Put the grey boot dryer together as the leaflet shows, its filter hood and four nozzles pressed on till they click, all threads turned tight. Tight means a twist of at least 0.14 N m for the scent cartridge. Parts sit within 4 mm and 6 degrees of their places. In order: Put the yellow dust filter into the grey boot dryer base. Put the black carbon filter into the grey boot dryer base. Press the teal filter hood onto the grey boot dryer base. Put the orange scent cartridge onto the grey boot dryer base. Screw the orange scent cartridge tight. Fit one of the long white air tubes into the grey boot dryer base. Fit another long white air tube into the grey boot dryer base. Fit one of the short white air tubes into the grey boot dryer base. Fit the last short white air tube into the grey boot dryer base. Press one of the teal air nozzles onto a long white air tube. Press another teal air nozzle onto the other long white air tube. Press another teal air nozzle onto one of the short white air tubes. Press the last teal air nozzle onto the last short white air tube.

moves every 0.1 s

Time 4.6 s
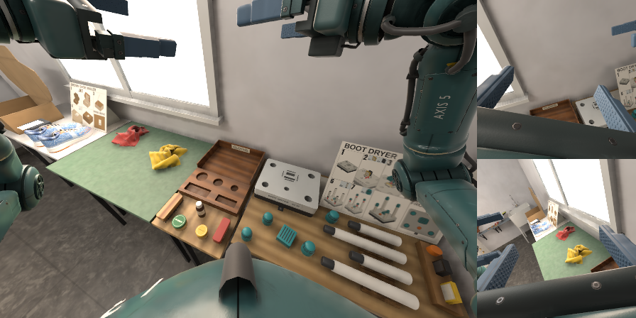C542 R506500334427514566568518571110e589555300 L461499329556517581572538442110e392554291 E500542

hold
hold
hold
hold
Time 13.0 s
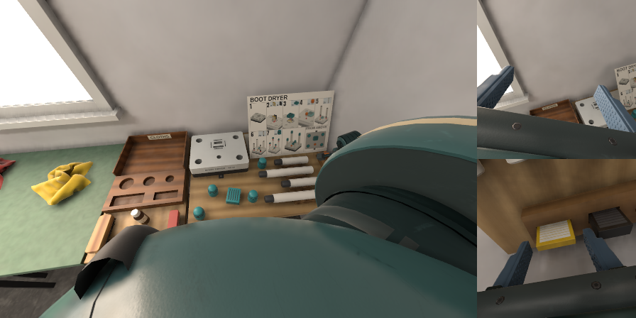C550 R608643347532595502495499600070e600584272 L414496297506517598592538488110e374550229 E468550

hold
R500500500
hold
hold
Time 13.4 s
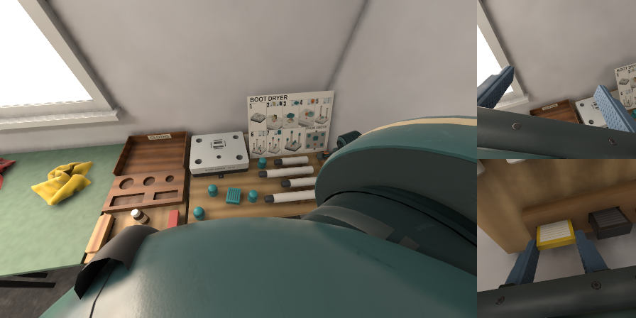C550 R608643347532595502495499600049e600584272 L414496297506517598592538488110e374550229 E468550

hold
R500500500500500500495
R500492500
R499478500500499500500e507492500
R487473504500495500500e507491504
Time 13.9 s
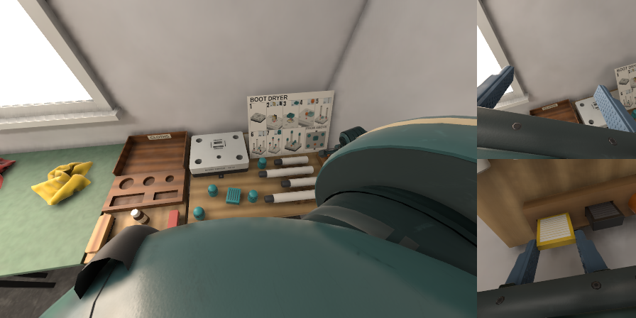C550 R607637347532595503493499600049e602583271 L414496297506517598592538488110e374550229 E468550

R469477509500488500500e503494510
R457483514500484500500e500497516
R452487515500483500500
R451489515500483500500
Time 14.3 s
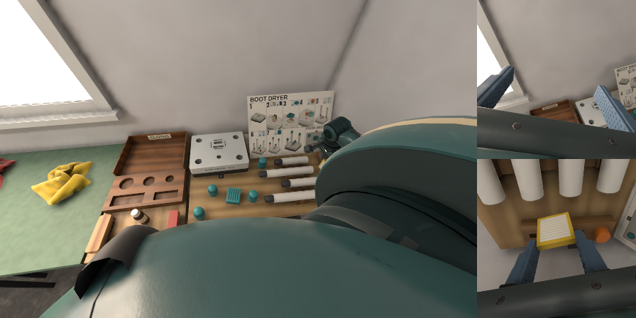C550 R588630353531595510470499595049e602581277 L414496297506517598592538488110e374550229 E468550

R451490515500483500500
R450491516500483501500
R450491516499482501500
R450491515500482500500
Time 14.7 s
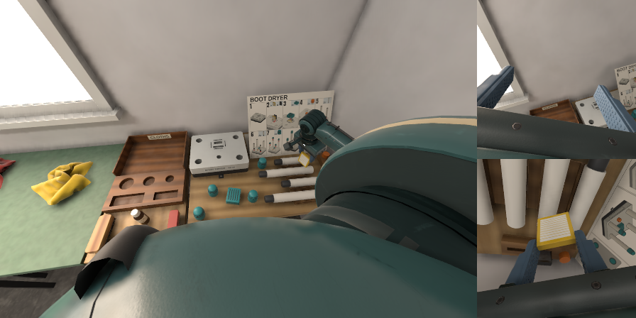C550 R566625360527595518445500584049e598581290 L414496297506517598592538488110e374550229 E468550

R451492515500483500500
R451493515500483501500
R450494515500483501500
R449494515500483500500
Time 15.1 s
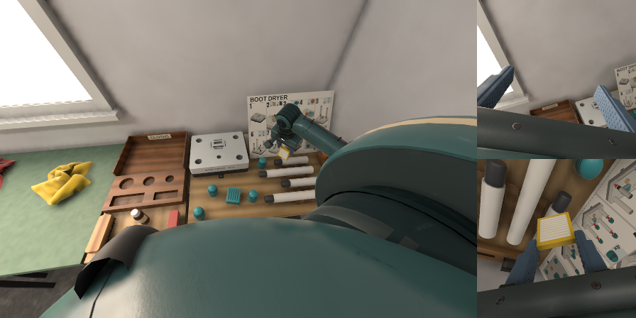C550 R543622366521595524425500566049e589583302 L414496297506517598592538488110e374550229 E468550

R449494515500483500500
R450495515500483501500
R450495515500482501500
R449496515500482501500
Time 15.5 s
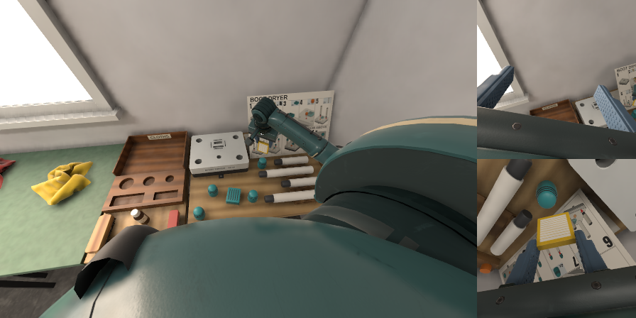C550 R521620373514595529410500544049e574585312 L414496297506517598592538488110e374550229 E468550

R449496515500483500500
R449497515500483500500
R449498515501483501500
R449499515501483501500
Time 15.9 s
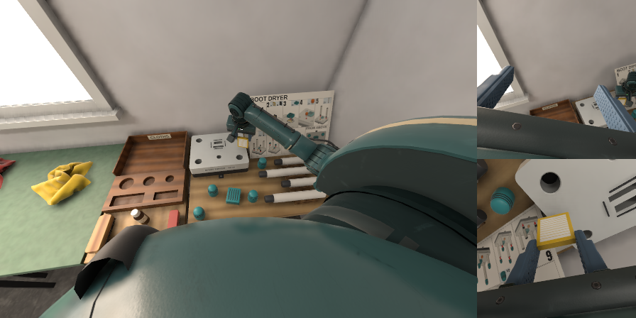C550 R498619380506595532402500519049e557585320 L414496297506517598592538488110e374550229 E468550

R449500514500482500500
R451503514500483500500
R454506513500484501500
R463509510500487501500
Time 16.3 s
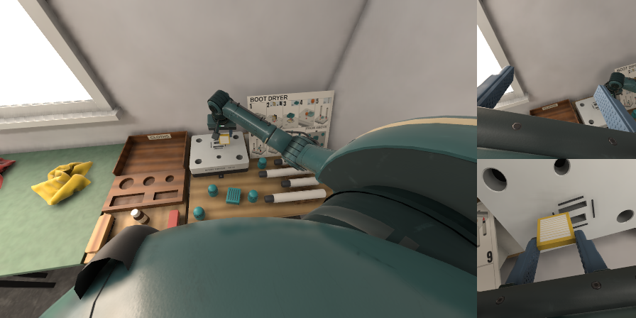C550 R477620386498595532400500493049e541581325 L414496297506517598592538488110e374550229 E468550

R475513507500490501500
R486512504500493500500
hold
hold
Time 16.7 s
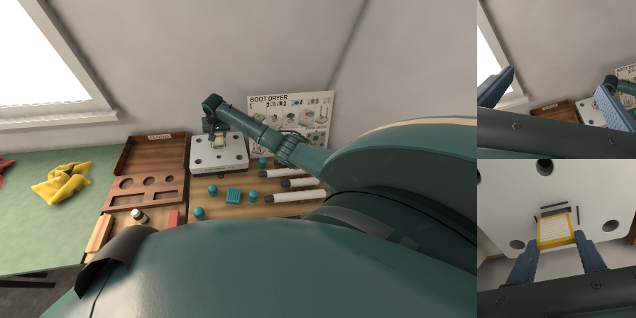C550 R472624387495595532401500485049e535580325 L414496297506517598592538488110e374550229 E468550

hold
hold
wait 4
R498501499500500501500
R496502498500501501500
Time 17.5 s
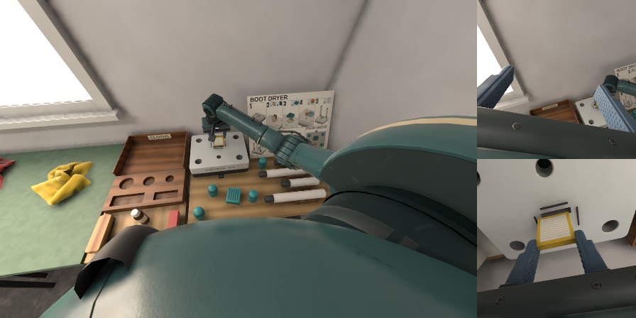C550 R471624387494595532401499486049e535581325 L414496297506517598592538488110e374550229 E468550

R496503498
R499504499
R500505500
R501506500
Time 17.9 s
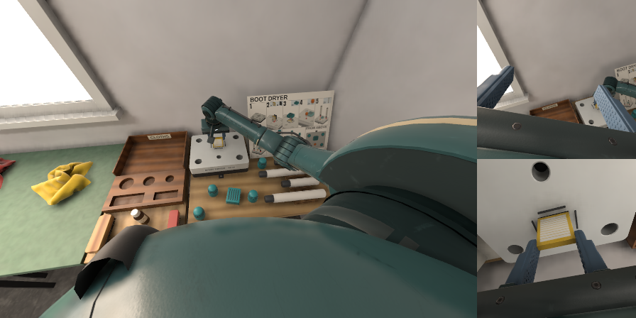C550 R471626386495595532401499486049e534581325 L414496297506517598592538488110e374550229 E468550

R500506500
R500506500
R500506500
R500506500
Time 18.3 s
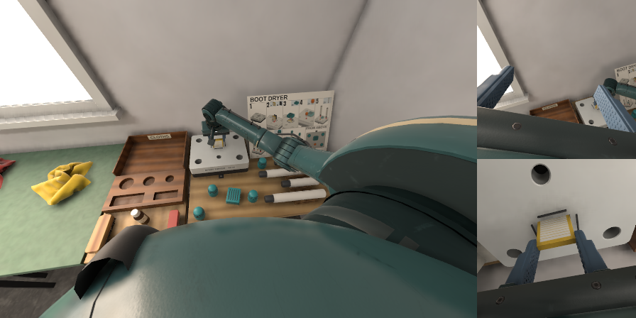C550 R471628387495595532401499486049e534582324 L414496297506517598592538488110e374550229 E468550

R500506500
R500505500
R500505500
R500506500
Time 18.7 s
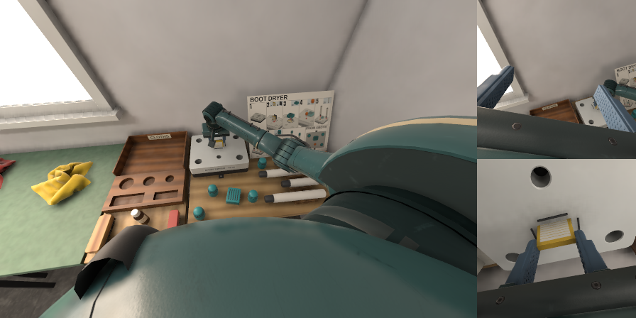C550 R471631387495595532401499486049e534582324 L414496297506517598592538488110e374550229 E468550

R500506500
R500505500
R500505500
R500506500
